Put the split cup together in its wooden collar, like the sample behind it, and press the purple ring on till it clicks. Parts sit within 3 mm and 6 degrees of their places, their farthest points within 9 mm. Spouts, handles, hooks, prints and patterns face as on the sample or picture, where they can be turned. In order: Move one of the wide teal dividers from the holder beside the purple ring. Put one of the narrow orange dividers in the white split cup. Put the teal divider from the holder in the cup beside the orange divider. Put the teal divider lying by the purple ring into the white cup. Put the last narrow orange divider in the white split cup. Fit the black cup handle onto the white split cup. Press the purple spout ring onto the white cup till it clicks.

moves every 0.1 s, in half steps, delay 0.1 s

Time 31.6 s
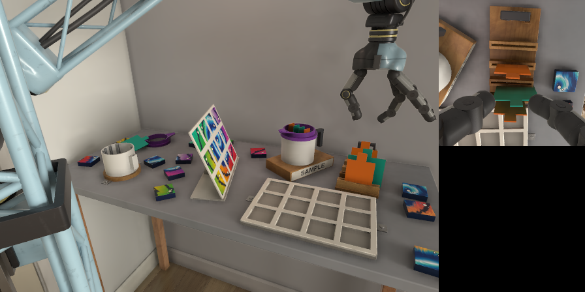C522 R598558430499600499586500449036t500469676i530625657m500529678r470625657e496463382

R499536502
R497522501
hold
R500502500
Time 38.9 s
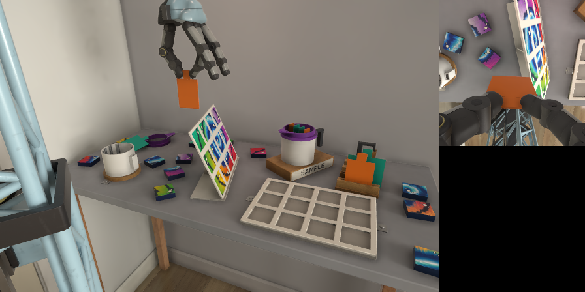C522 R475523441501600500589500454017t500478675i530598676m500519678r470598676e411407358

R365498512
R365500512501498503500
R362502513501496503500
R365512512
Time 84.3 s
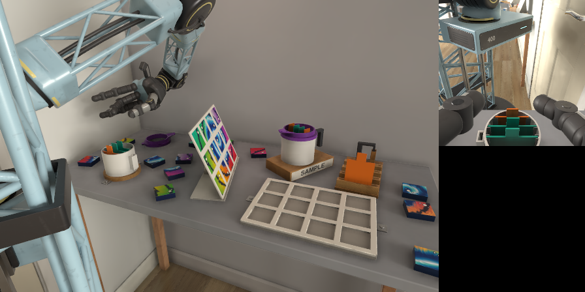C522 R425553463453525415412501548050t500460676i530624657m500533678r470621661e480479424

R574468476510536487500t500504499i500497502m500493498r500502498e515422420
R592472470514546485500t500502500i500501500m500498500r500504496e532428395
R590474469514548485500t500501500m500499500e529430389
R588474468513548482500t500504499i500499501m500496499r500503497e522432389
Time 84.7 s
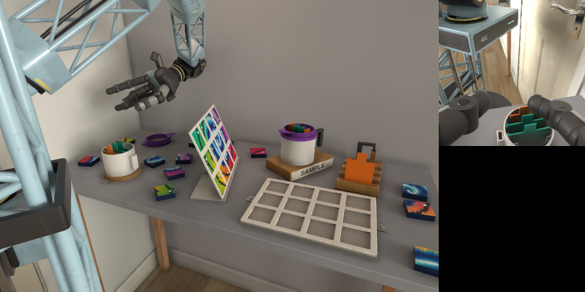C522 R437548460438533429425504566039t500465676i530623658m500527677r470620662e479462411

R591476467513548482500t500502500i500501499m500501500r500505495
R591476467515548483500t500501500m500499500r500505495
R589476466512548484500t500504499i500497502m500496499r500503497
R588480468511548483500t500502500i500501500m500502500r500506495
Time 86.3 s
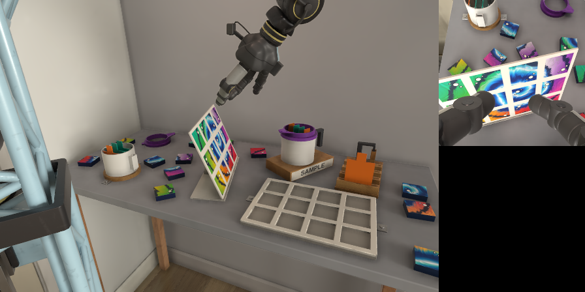C522 R507540437446579530551502586036t500469675i530625657m500529678r470625657e458424368

R582498474483548485500
R581498475483548485500
R583500476483548485500
R581498475483548485500
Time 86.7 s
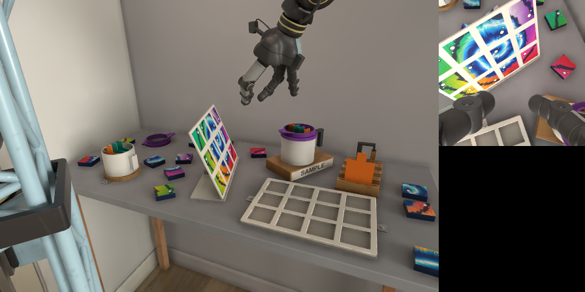C522 R525540431466587536577504563036t500469675i530625657m500529678r470625657e455422367

R581500475482548487500
R583502476482548487500
R585506477483548489500
R584510479480548494500
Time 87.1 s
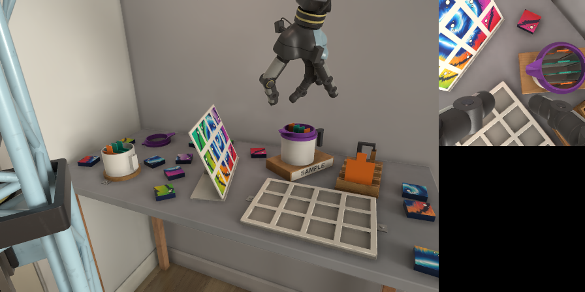C522 R542540425486593533594502534036t500469675i530625657m500529678r470625657e455422369

R585514477479548499500
R585518480478548501500
R586518479478548501500e548540537
R586518479477548502500e552546537
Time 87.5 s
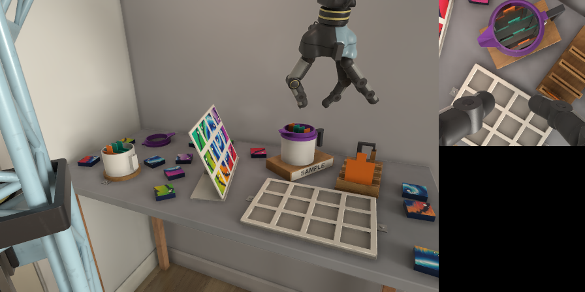C522 R560542420496597523600504500036t500469675i530625657m500529678r470625657e460427376

R586518479477548502500e554552541
R585518480478546501500
R579524483478542501500
R563542485483534501500
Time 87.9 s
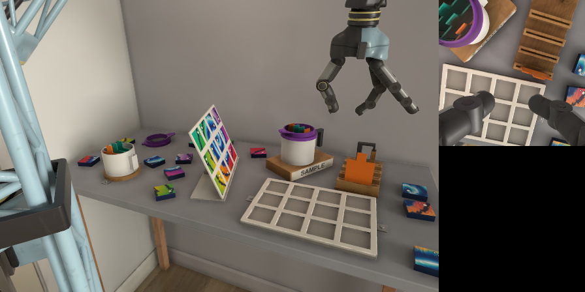C522 R578545415500600509594503466036t500469675i530625657m500529678r470625657e471437383

R543566492488524500500
R519582496
R504582498
R498564499
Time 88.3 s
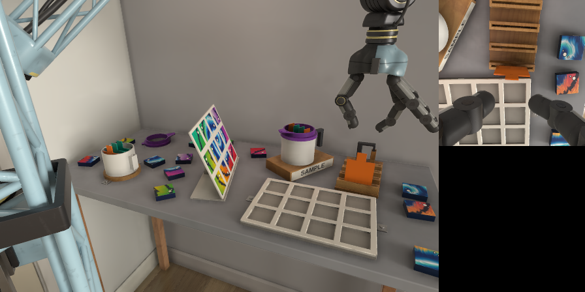C522 R587557413499600500586501450036t500469675i530625657m500529678r470625657e481449390

R500540500
R498522499
R498512499
R500504500
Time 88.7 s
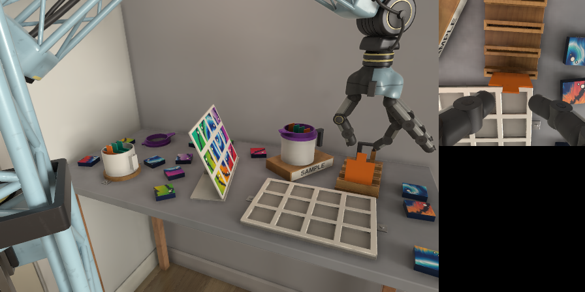C522 R587567412500600500587500450036t500469675i530625657m500529678r470625657e483452392

hold
hold
R497512501496502502500t500502500m500498500
R497526501493502503500t500504500m500495500
R498536503
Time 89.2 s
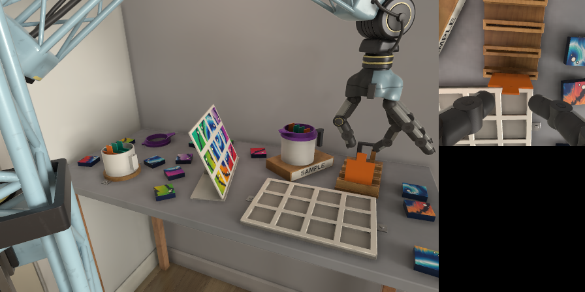C522 R587568412500600499586500450036t500469675i530625657m500528678r470625657e483452392

R500534500t500504500m500495500
R498524499t500504500m500495500
R498516499t500504500m500495500
Rt500504500m500495500
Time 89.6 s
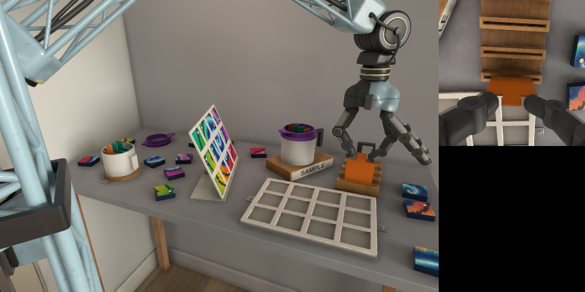C522 R587575413499600497586500449025t500474675i530625657m500523678r470625657e485456394

Rt500504500m500500501
R500502500t500504501m500501500
Rt500500501m500497499
Rt500502499i500496503m500491497r500497502
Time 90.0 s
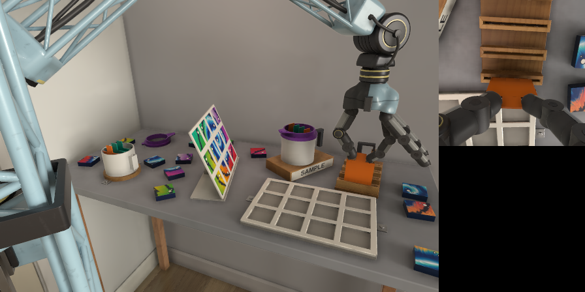C522 R587575413499600497586500449020t500478676i530625657m500521678r470625657e485456394

R500504500499500502500t500503498i500493506m500488496r500492507
R500504500i500493506m500490497
Rt500505498i500492506m500491497r500492506
Ri500492506r500492506
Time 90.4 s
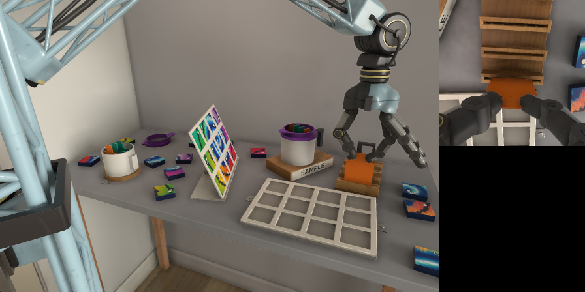C522 R587575413498600497586500449018t500477675i530619662m500519678r470619662e485457394

Rt500505499i500492506r500492506
Ri500492505r500492505
Ri500492505r500493505
Ri500492505r500496502
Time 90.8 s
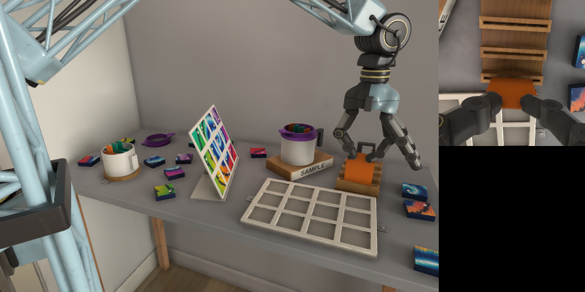C522 R587575413498600497586500449017t500478675i530610669m500519678r470610669e485457394

R500494500i500492505r500496502
R498478499r500500499
R500448500
R498414499501500498500
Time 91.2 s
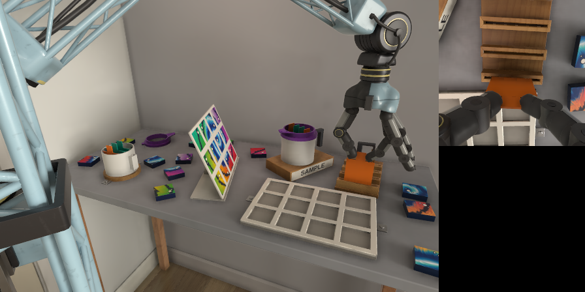C522 R587574413498600497586500449018t500477676i530600674m500518678r470600675e485456394

R498390499
R498380499
R491376504
R479374508
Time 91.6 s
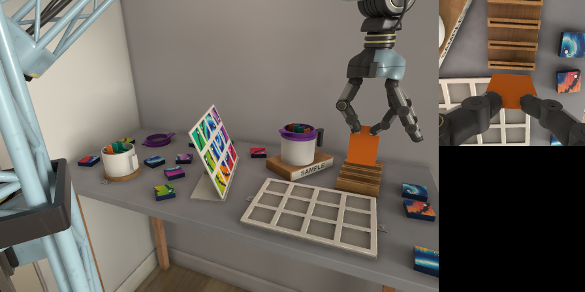C522 R587554412499600497586500449018t500477676i530599675m500518678r470601675e480449392

R454380514
R427398518
R403426527500498500500
R384454534e406430481
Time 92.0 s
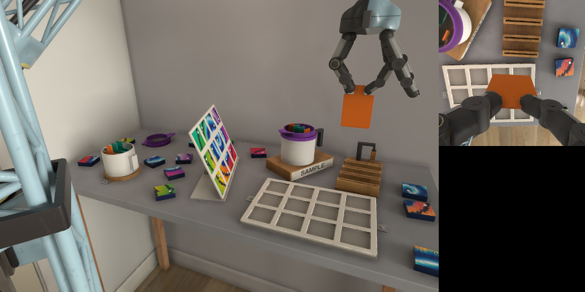C522 R579530415499600498586500449018t500477676i530599675m500518678r470601674e469438389

R375476535
R372490535501498503500
R371498537
R371502537
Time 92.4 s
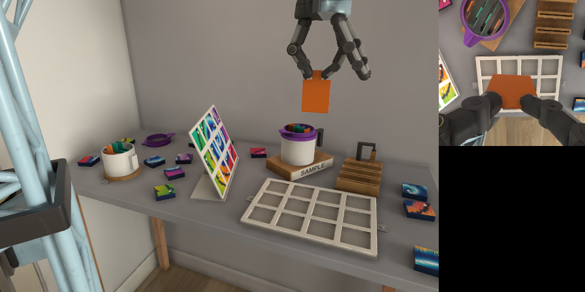C522 R554524422500600498587499450018t500477676i530599675m500518678r470601674e449424385

R371500537500498500500
R372498535
R371500537502498501500
R372500535501498503500
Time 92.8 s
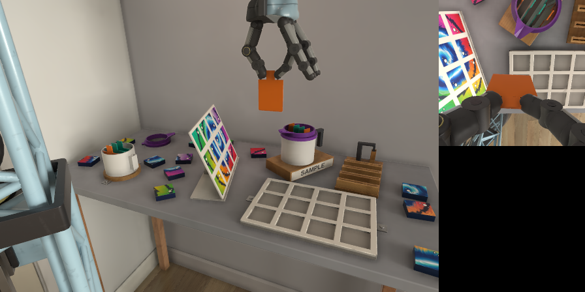C522 R528524429500600498587499451018t500477676i530599675m500518678r470601674e431416380

R372500535
R371498537499498502500
R373500537e454482453
R376500536502498501500e461484452
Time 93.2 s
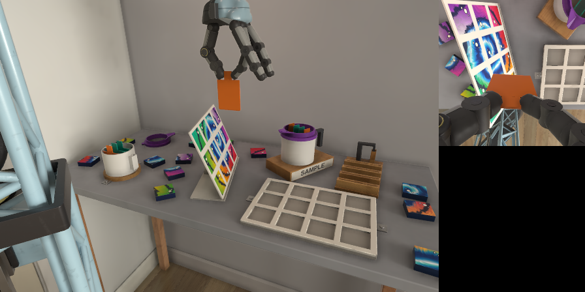C522 R502524437500600498588499452018t500477676i530599675m500518678r470601674e418410371

R380500534502498501500e466488455
R376500536e468490464
R377500534501498503500
R380500534501498503500t500506498i500500499m500492498
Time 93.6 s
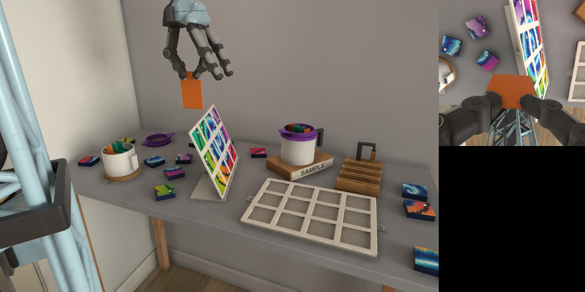C522 R477524444501600499589499453018t500477676i530599675m500518678r470601674e410408362

R383500533
R383500536502498501500i500499500
R384502534i500496501
R386512532502498501500
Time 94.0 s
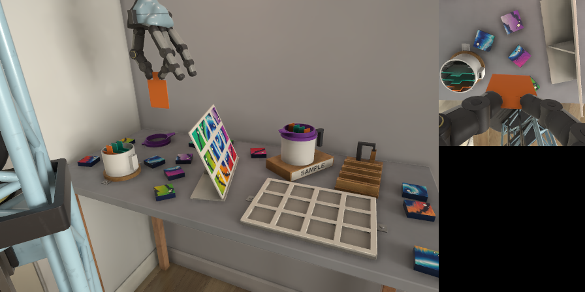C522 R453524451500600499589499455018t500478675i530598675m500519678r470601674e405407358

R390526533
R401552530499498502500e505504522
R414578524e516506538
R431600520501498503500e527508552
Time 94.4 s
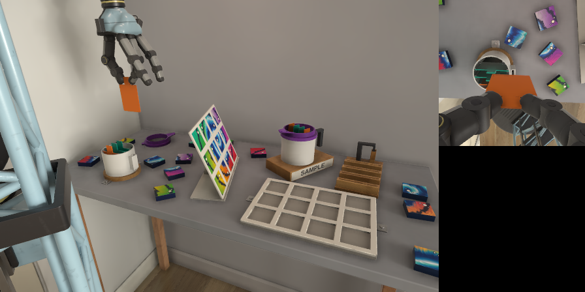C522 R432528457501600499590499456018t500478675i530594676m500519678r470601674e402407358

R446614515e533510561
R477590507e527510547
R494560501e518508532
R500532500503500499500e510504518
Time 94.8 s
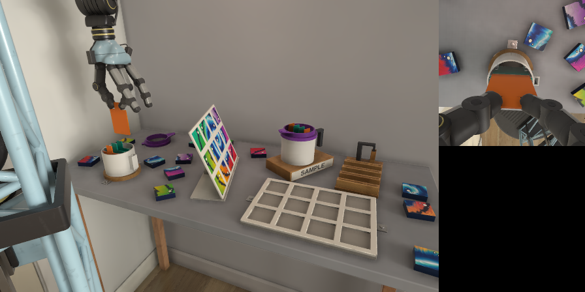C522 R421548460500600499590500456018t500478675i530594676m500519678r470601674e408409369

R500518500
R503508499
hold
hold
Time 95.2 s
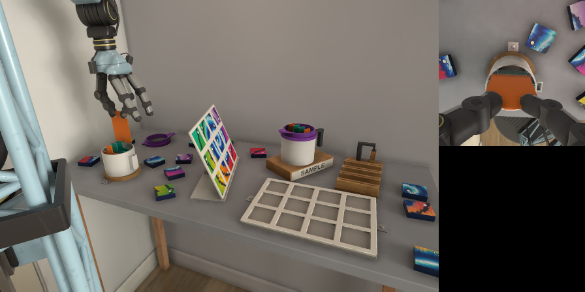C522 R421553460500600500590500456018t500478675i530594676m500519678r470601674e410409372

hold
R500502500
R498506499501500498500
R499510497
R499512497504502498500
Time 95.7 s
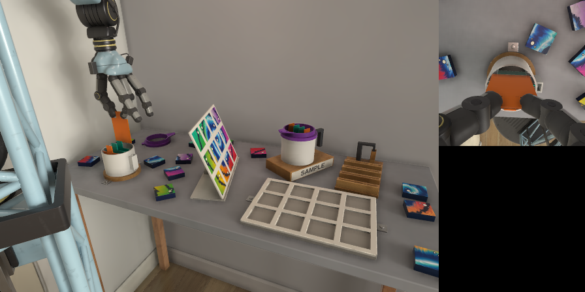C522 R421553460501600500590500456018t500478675i530594676m500519678r470601674e410409372

R500510500
R500510500
R500508500
R500510500
